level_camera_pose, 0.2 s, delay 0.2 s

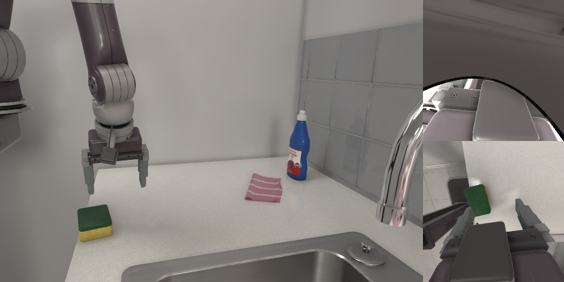R -196 238 577, -11 95 31, 93 -1 37, 94. L -671 58 813, 0 100 0, 96 0 27, 94. Camera 347, 0 24 97, 100 -2 0
R451560394489595531593499537094 L332514453500600500596500527094

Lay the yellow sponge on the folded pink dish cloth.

R438560388485594531589500545094
